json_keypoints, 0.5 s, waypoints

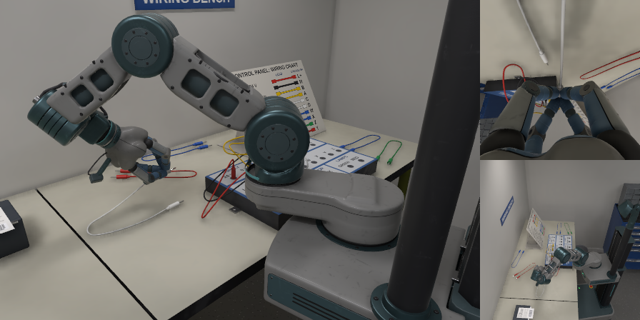R 550 32 925, -16 -71 -69, 53 -65 55, 5, tips 0 -14 155, 13 0 155, 0 10 153, -10 0 153. Base. Camera -93 601 1317, 53 -75 -41, -82 -58 0
{"arm": {"points": [568.8, 117.7, 1006.9, 543.4, 40.5, 917.8, 556.6, 24.3, 931.5], "thumb": [0.0, -14.5, 155.0], "index": [13.3, 0.0, 154.6], "middle": [0.0, 9.5, 153.4], "ring": [-9.6, 0.0, 153.2]}, "base": [0.0, 0.0, 0.000]}

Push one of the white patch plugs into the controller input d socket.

{"arm": {"points": [534.6, 85.7, 1119.9, 540.5, 37.9, 1009.6, 546.4, 21.2, 1018.9], "thumb": [0.0, -5.4, 150.0], "index": [-1.2, 0.0, 146.1], "middle": [0.0, -2.2, 145.8], "ring": [2.1, 0.0, 146.5]}}
